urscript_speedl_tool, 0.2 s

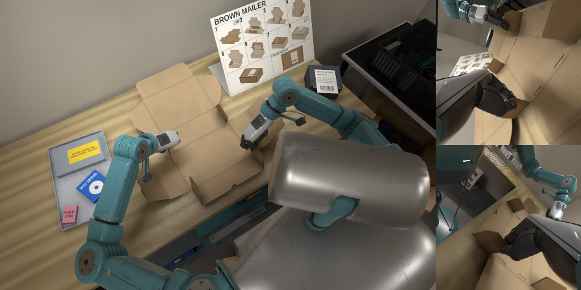R 103 842 472, -1 100 -1, -85 -1 -53, 0, tips 16 39 124, 21 51 126, 6 51 124. L -182 844 477, -22 91 35, -85 0 -53, 0, tips 15 -38 124, 22 -49 125, 8 -50 124. Base. Camera 913, -1 87 49, 100 1 0

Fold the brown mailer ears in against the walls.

speedl(in_tool([-0.059, 0.001, 0.009, 0.02, 0.43, 0.00]), a=5) # right
rq_move(255) # right
set_thumb([0.000, 0.000, 0.000]) # right
set_index([0.000, 0.000, 0.000]) # right
set_middle([0.000, 0.000, 0.000]) # right
speedl(in_tool([0.055, 0.001, -0.015, -0.03, -0.61, -0.02]), a=5) # left
rq_move(255) # left
set_thumb([0.000, 0.000, 0.000]) # left
set_index([0.000, 0.000, 0.000]) # left
set_middle([0.000, 0.000, 0.000]) # left
set_base([0.000, 0.000, 0.00])
